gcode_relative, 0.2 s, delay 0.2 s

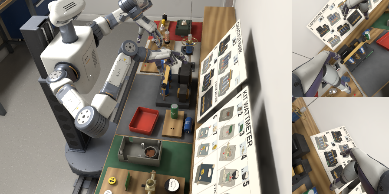R 572 -119 268, 56 -7 -83, 73 51 45, 96, tips 15 -12 123, 24 105 124, 6 106 125, -10 40 66, -22 39 60. L 421 109 248, 0 0 -100, -98 21 0, 96, tips 15 12 123, 24 -105 124, 6 -106 125, -10 -40 66, -21 -39 60. Base. Camera 673 -1024 986, -18 70 -69, 98 19 -7

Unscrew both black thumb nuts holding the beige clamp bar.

T1 G91 G1 X-21.3 Y5.2 Z-11.2 A1.9 B8.6 C-4.2 S96.0
